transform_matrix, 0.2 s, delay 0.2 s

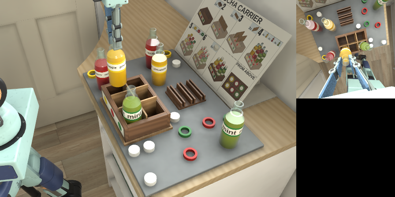R 353 199 273, 0 0 -100, 32 -95 0, 25. Base. Camera 355 -557 738, 9 73 -68, 99 -12 0
matrix: 0.948 0.318 0.000 0.353 0.318 -0.948 -0.004 0.199 -0.001 0.004 -1.000 0.273; gripper: 0.025
base: 0.000 0.000 0.000

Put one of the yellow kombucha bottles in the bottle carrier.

matrix: 0.948 0.318 -0.006 0.349 0.318 -0.948 -0.001 0.201 -0.006 -0.001 -1.000 0.265; gripper: 0.012
